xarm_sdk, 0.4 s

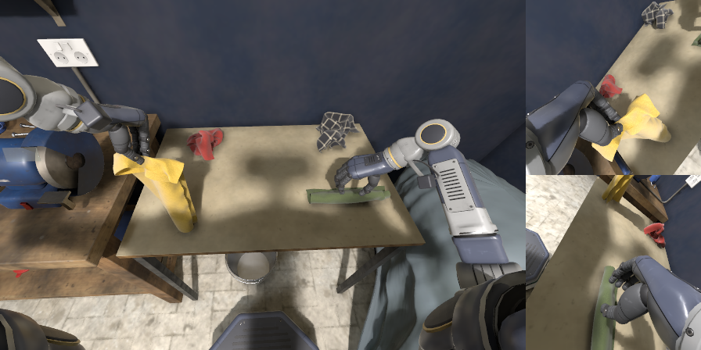R 455 -286 901, -1 0 -100, 25 97 0, 40, tips 15 19 125, 21 74 125, 4 74 125, -12 75 122, -28 77 109. L 448 230 1087, 0 0 -100, -92 40 0, 0, tips 14 -30 124, 18 -44 123, 3 -46 125, -13 -47 121, -27 -49 109. Base. Head -3 50. Camera 110 -4 1403, 64 -3 -77, -5 -100 0
right.set_servo_cartesian([455.1, -286.4, 900.8, 179.9, -0.3, 165.6])
right.set_gripper_position(356)
right.move_thumb(15.0, 18.9, 124.6)
right.move_index(20.9, 74.2, 125.4)
right.move_middle(4.0, 74.0, 125.0)
right.move_ring(-12.3, 75.2, 121.8)
right.move_little(-27.5, 76.9, 109.0)
left.set_servo_cartesian([448.0, 230.2, 1086.9, 179.9, -0.2, -113.4])
left.set_gripper_position(2)
left.move_thumb(13.7, -29.8, 123.6)
left.move_index(17.9, -44.2, 123.1)
left.move_middle(3.2, -45.7, 124.9)
left.move_ring(-12.6, -47.2, 121.5)
left.move_little(-27.2, -49.2, 109.5)
base.move(0.0, 0.0, 0.0)
head.move(-3.1, 49.9)

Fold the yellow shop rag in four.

right.set_servo_cartesian([455.1, -286.3, 900.8, 179.9, -0.3, 165.6])
right.set_gripper_position(355)
right.move_thumb(14.6, 19.1, 124.5)
right.move_index(20.9, 74.1, 125.4)
right.move_ring(-12.0, 74.7, 122.3)
left.set_servo_cartesian([435.3, 264.3, 1087.1, 179.9, -0.3, -101.6])
left.set_gripper_position(0)
left.move_thumb(16.8, -49.5, 117.5)
left.move_index(19.3, -36.4, 119.8)
left.move_middle(4.4, -41.3, 122.7)
left.move_little(-27.1, -49.6, 109.5)
base.move(-0.1, 0.2, 0.0)
